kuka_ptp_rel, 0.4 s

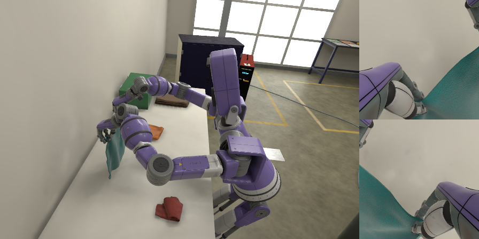R joints 116 43 -71 87 67 -72 31, 647 -178 295, 9 2 -100, 97 21 9, 0, tips 16 40 125, 21 53 126, 2 47 126, -12 47 121. L joints 116 22 -69 82 57 -80 44, 647 28 295, 8 -2 -100, -97 22 -8, 0, tips 15 -41 125, 22 -50 126, 3 -49 126, -13 -46 122. Torso joints 419. Base. Camera 318 872 991, -1 -84 -54, -99 -5 9

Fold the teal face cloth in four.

R: PTP_REL {A1 -0.13, A2 -0.60, A3 -0.07, A4 -1.38, A5 -0.16, A6 0.18, A7 -0.32}
L: PTP_REL {A1 -0.15, A2 -0.56, A3 -0.11, A4 -1.20, A5 -0.65, A6 0.64, A7 -0.10}
